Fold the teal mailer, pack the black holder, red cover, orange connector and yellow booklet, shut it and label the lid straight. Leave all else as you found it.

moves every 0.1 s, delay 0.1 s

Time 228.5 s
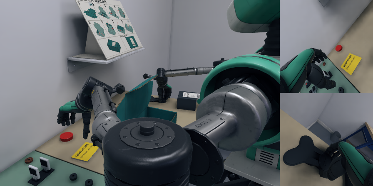C522 R536628544500600500537500593051t515514624i522579626m504580625r488572622l472574609e607563493 L449590394484598507572517433076t515499624i521407625m504408625r487407622l472406608e504541293

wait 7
R500498500
R500493500
R500482500
R500470500
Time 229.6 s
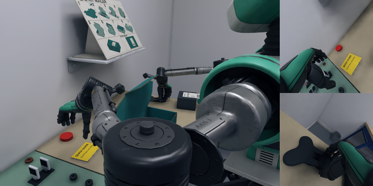C522 R536627544500600500537500593051t514514624i522579626m504580625r488572622l472574609e607563493 L449590394484598507572517433076t515499624i521407625m504408625r487407622l472406608e504541293

R500470500
R500483499
hold
hold
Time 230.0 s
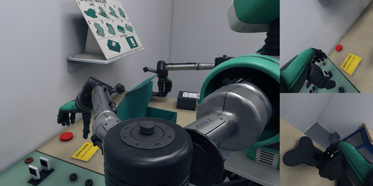C522 R536618544500600500538500593051t514514624i522579626m504580625r488572622l472574609e608559495 L449590394484598507572517433076t515499624i521407625m504408625r487407622l472406608e504541293

hold
R503492478499489500500
R506484456498478500500t503529494i498481496m501490498e539492511
R512480443497473501500e547490511
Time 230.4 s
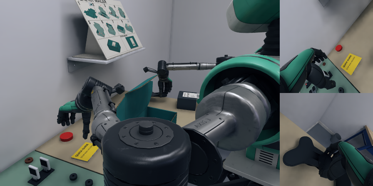C522 R536616539500600499529501596051t514514624i522579626m504580625r488572622l472574609e611559495 L449590394484598507572517433076t515499624i521407625m504408625r487407622l472406608e504541293

R515481442497473501500e545492507
R518483442497473501500e543493504
R519485443498473500500e540492502
R518486442498472500500e536492500
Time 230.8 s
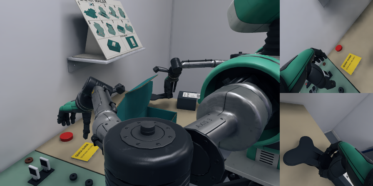C522 R543609516499600496492504600051t515514624i521579626m504580625r488572622l472574609e629556499 L449590394484598507572517433076t515499624i521407625m504408625r487407622l472406608e504541293

R514488441498472501500e529494498
R504489440498472501500e516496499
R494491440499472501500e500498500
R481495443500473501500e485501502
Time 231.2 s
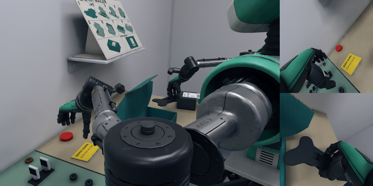C522 R547604492500600495455504589051t515514624i521579626m504580625r488572622l472574609e640553498 L449590394484598507572517433076t515499624i521407625m504408625r487407622l472406608e504541293

R470497446501474501500
R463499450501475501500
R460502452501477501500
R459504455502478501500
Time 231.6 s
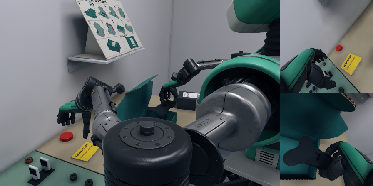C522 R534603471500600497426503567051t515514624i521579626m504580625r488572622l472574609e630555499 L449590394484598507572517433076t515499624i521407625m504408625r487407622l472406608e504541293

R459508457502479501500e455506492
R467521466502483501500e465509491
R476536476501488501500e477515491
R488548488500493501500e490522492
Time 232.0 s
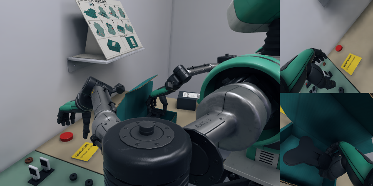C522 R520609455501600500411501546051t515514624i521579626m504580625r488572622l472574609e612558496 L449590394484598507572517433076t515499624i521407625m504408625r487407622l472406608e504541293

R496550496e498522493
R501539501
R501524501
R501510501
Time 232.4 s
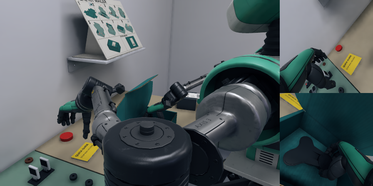C522 R518626453500600500409500542051t515514624i521579626m504580625r488572622l472574609e610566493 L449590394484598507572517433076t515499624i521407625m504408625r487407622l472406608e504541293

R501504500
hold
hold
Rt501522496i500486498m500492499 L487513519499500498500
R500500501t500508500i500495500m500497500 L474525538499500497500
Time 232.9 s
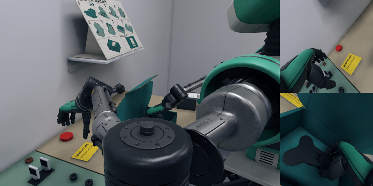C522 R518628453500600500409500542051t515514624i521579625m504580625r488572622l472574609e610567493 L449590394484598507572517433076t515499624i521407625m504408625r487407622l472406608e504541293

Rt500499500i500501500m500501500r500501500 L467533550499500496500
Rt500499500m500501500r500502500l500502500 L466532550500500497500
Rt500499500i500502500m500502500r500503500l500503500 L468533549500500497500
R501495500t500499500i500503500m500503500r500503500l500504500 L469534547500500498500e486529559
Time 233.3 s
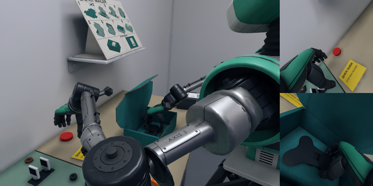C522 R518628453500600500409500542055t515511625i521581626m504581625r488573622l472575609e610567493 L438601410489599506573512433076t515499624i521407625m504408625r487407622l472406608e493561311

R501473500t500495500i500506500m500506500r500507500l500507500 L467531548498500497500e489520565
R502450501t500490500i500510500m500511500r500515500l501512500 L465525549497499496500e492511572
R510442506501494502500i500509500r500516500l501512499 L470513545497499495500
R521449514502487503500i500505500m500505500 L477503536497500496500
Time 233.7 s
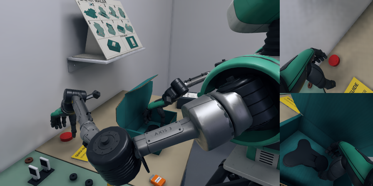C522 R518618453499600500409500542067t515506625i521587626m504588626r487582622l472584610e610563494 L425614429496600503574505432076t515499624i521407625m504408625r487407622l472406608e488570338

R534462526504478506500t500499500l499505498 L488498521498500498500
R543474536505471508500l499503499e585477507 L496497508
R542483539505468509500e587478498
R536485539504469508500 L498499501500500501500
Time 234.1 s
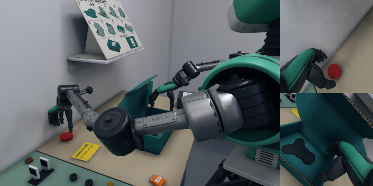C522 R529602463492600504402491516076t515501625i521592626m504593626r487593622l473592608e633554499 L419615439501600500574499433076t515499624i521407625m504409625r487408622l472406608e488568355

R531486537503472508500 Lm500498500
R529486535503474507500
R527487534503475507500
R528487535504475507500 L499500500
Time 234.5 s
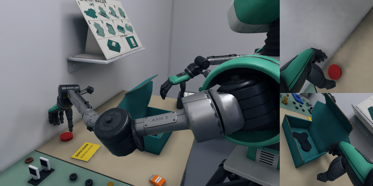C522 R543596477480598503405481476076t515501625i521592626m504593626r487593622l472594608e659547494 L419615439500600500574501433076t515499624i521407625m504409626r488408622l472406608e488568354

R529487536504474507500 Lm500497499
R528487534503474507500
R518490522501482505500 Lr500499499
R507496510
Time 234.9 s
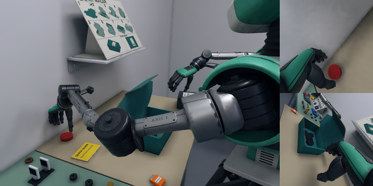C522 R554591491470595500422475443076t515501625i521592626m504593626r487593622l472594608e667546490 L419615439500600500574501433076t515499624i521407625m504409625r488407622l472406608e488568354

R501500502500499500500 Lm500497500
Lm500497500
hold
R499501500 L498504501500495500500
